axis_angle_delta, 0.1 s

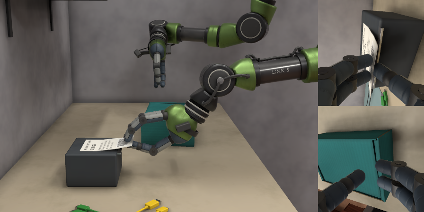R 510 -173 142, -8 49 -87, -2 -87 -49, 13, tips 0 -16 145, 12 14 147, -12 15 147. L 524 295 89, 93 21 -29, -29 -3 -96, 0, tips 0 10 146, 12 -6 146, -12 -6 147. Base. Camera 381 1118 363, 10 -97 -23, -100 -10 0

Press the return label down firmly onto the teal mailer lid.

right position: 0.0 0.0 0.0; gripper: 1.3; thumb: 0.0 0.0 0.1; index: 0.0 0.0 0.0; middle: 0.0 0.0 0.0
left position: -1.5 -0.1 3.1; thumb: 0.0 -0.4 -0.2; index: 0.0 0.3 -0.1; middle: 0.0 0.0 -0.1
base: 0.0 0.0 0.0
